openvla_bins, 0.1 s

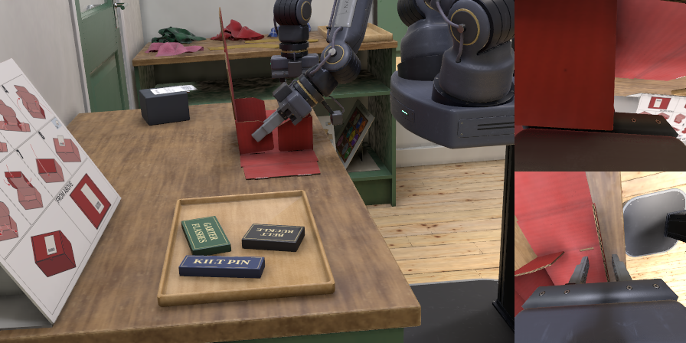R 95 -158 1592, 6 95 31, 100 -4 -7, 43. L 3 -78 1383, -75 64 17, 5 31 -95, 2. Base. Camera 407, -6 -95 -31

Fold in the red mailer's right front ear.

126 125 140 129 138 131 155 128 128 128 128 128 128 0 128 128 128
